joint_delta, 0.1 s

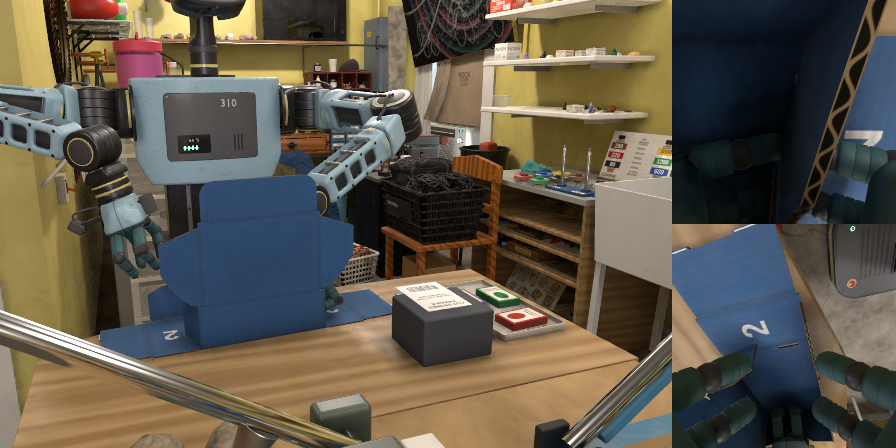R joints 108 64 -117 124 -84 58 70, 411 -163 983, 10 32 -94, -97 24 -2, 40, tips 19 -28 112, 19 28 112, -19 28 112, -19 -28 112. L joints 90 27 -115 93 -91 66 158, 461 94 871, 0 0 -100, -3 100 0, 0, tips 19 7 105, 19 -6 105, -19 -6 105, -19 6 105. Torso joints 740. Base. Camera 1384 -198 1290, -91 34 -24, 36 93 -1

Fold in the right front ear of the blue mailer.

R476544483486551458695501t500500500i500500500m500501500r500499500 L488491496485497493496500t500488491i500518484m500518484r500482484 B500500500
